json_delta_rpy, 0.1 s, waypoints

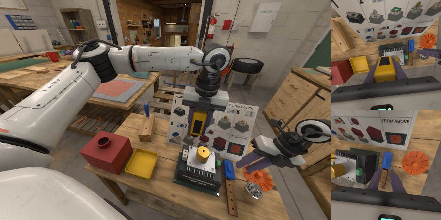R 493 -144 108, -6 28 -96, 19 -94 -29, 34. L 464 75 251, 0 0 -100, 20 -98 0, 42. Base. Camera 147 41 575, 70 38 -61, 47 -88 0

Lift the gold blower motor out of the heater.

{"right": {"position": {"x": -0.3, "y": 0.9, "z": 7.3}, "grip": 0.58}, "left": {"position": {"x": 0.0, "y": 0.1, "z": 13.9}, "rotation": {"roll": -0.1, "pitch": 0.0, "yaw": 0.0}, "grip": 0.25}, "base": {"forward": 0.1, "left": 0.0, "turn_left": 0.1}}
